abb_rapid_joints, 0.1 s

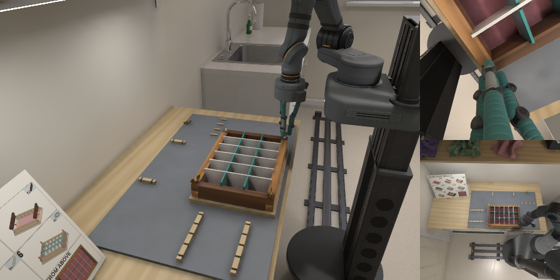R joints 55 -115 31 139 -3 12 -46, 278 90 106, 0 0 -100, 98 21 0, 16. Torso joints 868. Base. Camera 205 1134 671, 29 -81 -50, -95 -31 -3
MoveAbsJ [55.4,-115.0,30.8,138.6,-3.2,12.3,-45.5], vmax, fine, tool0;
g_MoveTo 16.5;
Set_torso [867.7];
Set_base [0.0,0.0,0.0];

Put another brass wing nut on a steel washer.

MoveAbsJ [55.6,-115.2,31.9,138.5,-3.0,11.1,-45.1], vmax, fine, tool0;
g_MoveTo 8.8;
